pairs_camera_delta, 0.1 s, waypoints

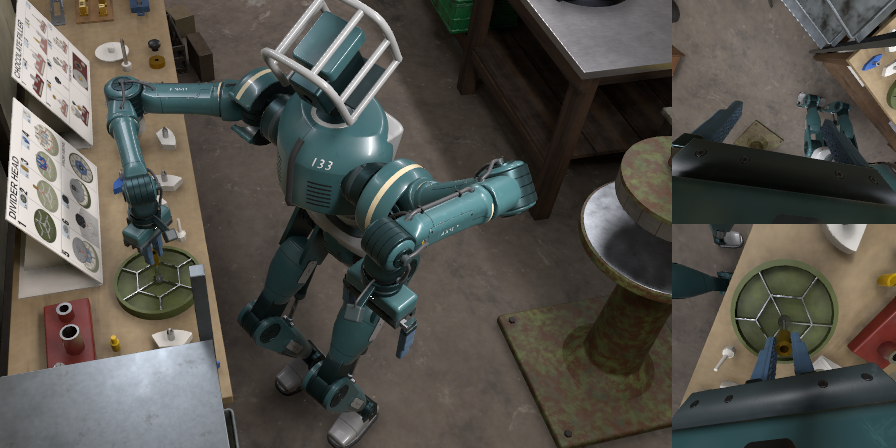R -417 71 1705, -4 68 73, -49 63 -61, 21. L 65 171 1229, -5 68 73, -69 -55 47, 110. Base. Camera 1426, 4 -68 -73

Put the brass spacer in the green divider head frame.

R: position x=+0 y=+15 z=+15 rotation rx=-0.1 ry=+0.5 rz=+0.3 grip=-21 | L: position x=+0 y=+0 z=+0 | base forward=+0 left=+0 turn_left=+0.0
